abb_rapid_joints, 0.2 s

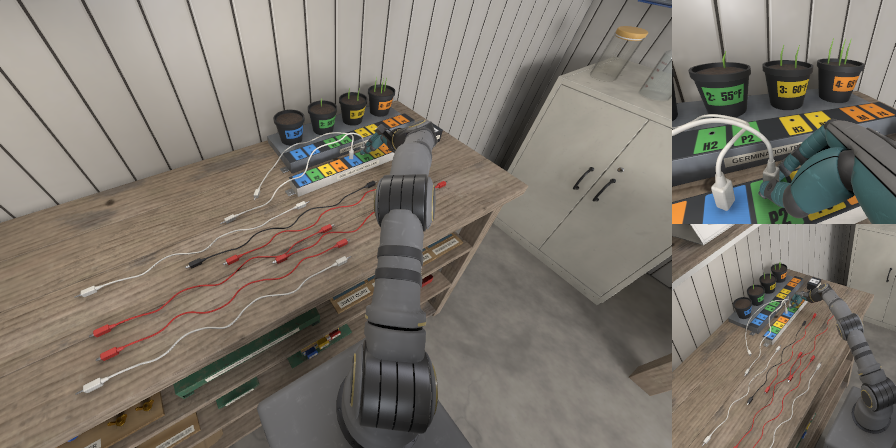R joints 37 57 -17 52 73 50 -27, 616 -340 45, 44 52 -73, 77 -63 1, 0, tips 17 30 104, 14 47 106, 6 38 53. Torso joints 482. Base. Head -30 49. Camera 6 118 572, 57 -33 -75, -51 -86 0
MoveAbsJ [36.5,57.4,-16.5,52.3,73.4,49.5,-27.4], vmax, fine, tool0;
g_MoveTo 0.0;
Set_thumb [16.8,30.2,103.8];
Set_index [13.5,47.4,106.3];
Set_middle [5.6,37.9,53.2];
Set_torso [481.9];
Set_base [0.0,0.0,0.0];
Set_head [-30.5,48.7];

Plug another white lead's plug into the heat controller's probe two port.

MoveAbsJ [36.3,57.8,-16.6,52.4,72.9,49.6,-27.0], vmax, fine, tool0;
Set_thumb [17.7,63.3,84.7];
Set_index [21.7,10.1,81.8];
Set_middle [5.6,37.9,52.2];
Set_base [-0.1,-0.1,0.0];
